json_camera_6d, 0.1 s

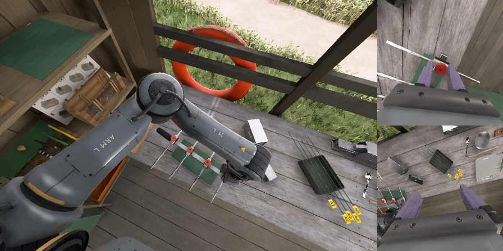R 633 72 311, 0 43 91, 87 45 -21, 94. L 169 219 643, 0 44 90, -33 85 -42, 36. Base. Camera 799, 0 -44 -90
{"right": {"position": [0.633, 0.072, 0.311], "rotation": [0.493, -0.788, 0.370, 0.870, 0.446, -0.209], "gripper": 0.094}, "left": {"position": [0.169, 0.219, 0.643], "rotation": [0.942, 0.301, -0.147, -0.335, 0.846, -0.415], "gripper": 0.036}, "base": [0.000, 0.000, 0.000]}

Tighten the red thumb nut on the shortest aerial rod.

{"right": {"position": [0.633, 0.072, 0.311], "rotation": [0.493, -0.788, 0.370, 0.870, 0.446, -0.209], "gripper": 0.094}, "left": {"position": [0.169, 0.220, 0.643], "rotation": [0.992, -0.115, 0.056, 0.128, 0.890, -0.437], "gripper": 0.036}, "base": [0.000, 0.000, 0.000]}
